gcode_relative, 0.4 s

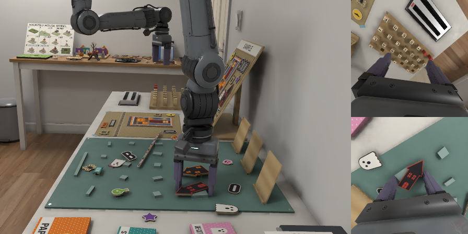R 63 -567 820, 1 0 -100, -70 72 -1, 69. L 431 259 993, 0 0 -100, 0 100 0, 94. Base. Camera -387 -1173 1214, 52 81 -29, 85 -53 4

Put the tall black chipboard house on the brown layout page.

T1 G91 G1 X-0.2 Y0.7 Z24.8 A0.0 B0.0 C0.0 S68.1
